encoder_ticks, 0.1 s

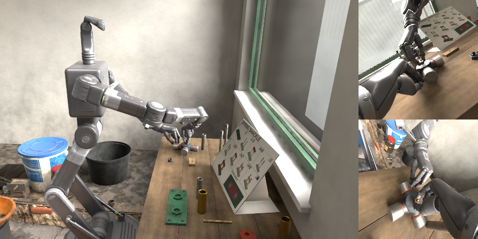R joints 70 7 -82 43 109 -74 -87, 511 3 60, 0 -1 -100, -41 91 -1, 2, tips 15 37 124, 15 64 125, 6 44 74, -10 40 66, -21 39 59. L joints 27 40 -68 104 -28 -31 88, 457 58 24, 43 -36 -83, -80 27 -53, 0, tips 14 -40 123, 23 -49 125, 6 -49 125, -10 -41 60, -21 -40 54. Torso joints 392. Base. Camera 296 -1534 739, 10 94 -33, 99 -10 3
2843,2128,1118,2541,3291,1203,1062,2,15,37,124,15,64,125,6,44,74,-10,40,66,-21,39,59,2355,2502,1273,3233,1724,1696,3048,0,14,-40,123,23,-49,125,6,-49,125,-10,-41,60,-21,-40,54,392,0,0,2048

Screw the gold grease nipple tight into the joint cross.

2827,2224,1101,2723,3232,1371,1337,0,17,53,117,18,47,119,6,44,72,-10,40,63,-21,39,56,2356,2502,1272,3233,1725,1695,3047,0,14,-43,122,24,-48,124,5,-49,125,-10,-41,60,-21,-40,54,392,0,0,2048
